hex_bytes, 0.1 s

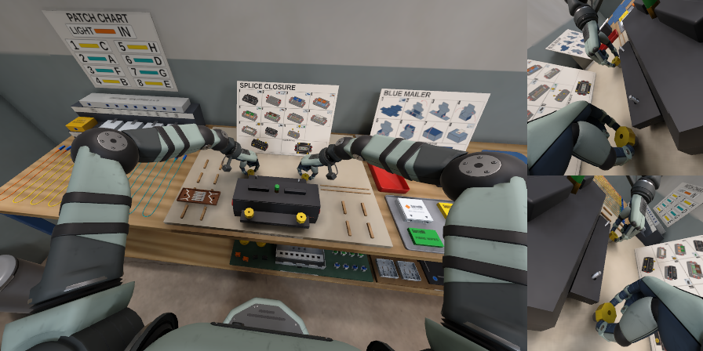R 167 529 459, 0 100 -1, -83 1 56, 15, tips 13 20 104, 13 59 105, 5 36 61, -8 34 55. L -54 530 483, 0 100 0, -93 0 -35, 15, tips 13 -20 104, 13 -59 105, 5 -36 61, -9 -34 55. Base. Head 6 49. Camera 583, 0 76 66, 100 0 0

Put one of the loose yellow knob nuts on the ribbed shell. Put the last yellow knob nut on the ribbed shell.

800800800800800800B968077F4804800800800800800800800800800800800800800800800BA0800800800800800800800800800800800800800800800800800
